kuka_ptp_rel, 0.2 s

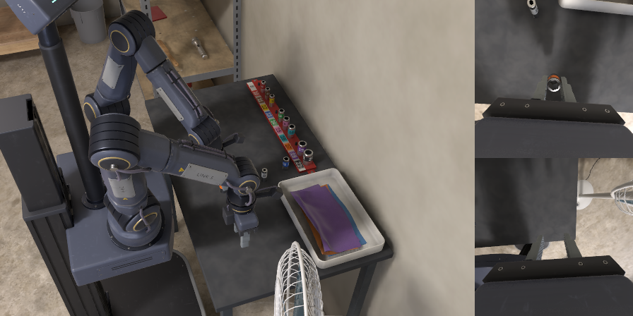R joints -20 -1 -35 124 -25 55 0, 308 -324 169, 0 0 -100, -1 -100 0, 40. L joints -65 44 -17 111 -18 35 65, 338 -79 107, 22 0 -98, -1 -100 0, 24. Torso joints 505. Base. Camera 44 -1061 1225, 23 67 -70, 94 -33 0

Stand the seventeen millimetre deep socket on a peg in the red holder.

L: PTP_REL {A1 4.90, A2 -0.23, A3 -0.27, A4 -1.75, A5 -0.71, A6 0.11, A7 -4.53}
L: GRIP(14.4)
